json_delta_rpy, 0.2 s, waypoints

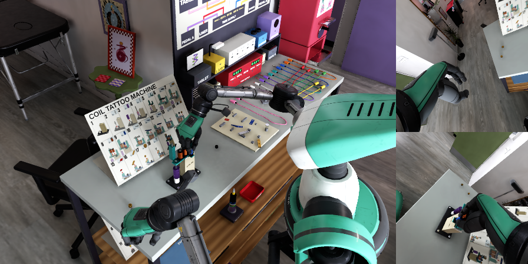R 468 -230 1048, 1 -1 -100, 49 87 0, 0, tips 15 36 124, 16 56 126, 7 44 66, -10 42 59, -21 41 54. L 470 254 1197, 0 0 -100, -98 18 0, 21, tips 15 -29 124, 24 -65 125, 6 -65 126, -10 -40 66, -21 -40 59. Base. Camera 244 708 1950, 16 -75 -65, -98 -21 0

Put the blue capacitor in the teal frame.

{"right": {"position": {"x": 0.4, "y": 0.0, "z": -1.3}, "thumb": {"thumb_x": 2.0, "thumb_y": 6.0, "thumb_z": -2.0}, "index": {"index_x": 0.5, "index_y": -4.9, "index_z": -1.2}, "middle": {"middle_x": 0.0, "middle_y": 0.0, "middle_z": 1.0}, "ring": {"ring_x": -0.1, "ring_y": 0.0, "ring_z": 0.0}, "little": {"little_x": 0.4, "little_y": 0.0, "little_z": 0.1}}, "left": {"thumb": {"thumb_x": -0.2, "thumb_y": 0.0, "thumb_z": 0.0}, "middle": {"middle_x": 0.0, "middle_y": -0.1, "middle_z": 0.0}, "ring": {"ring_x": 0.0, "ring_y": 0.1, "ring_z": -0.1}, "little": {"little_x": 0.2, "little_y": 0.0, "little_z": 0.0}}}
